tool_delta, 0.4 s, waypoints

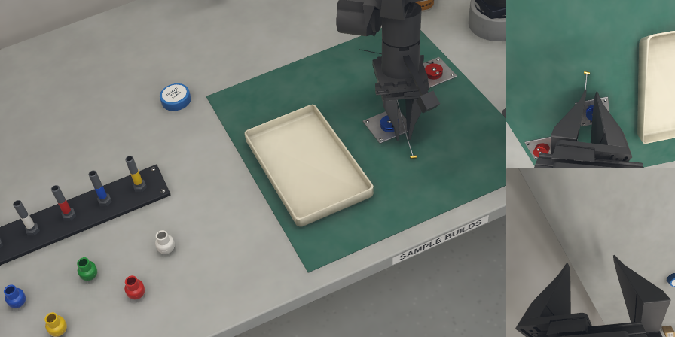R -144 809 1298, -2 100 4, 27 4 -96, 75. L 117 906 841, -4 98 -17, -100 -4 -3, 16. Camera 934, -10 75 66, 99 13 0

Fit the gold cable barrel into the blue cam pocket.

L504492512505496492500
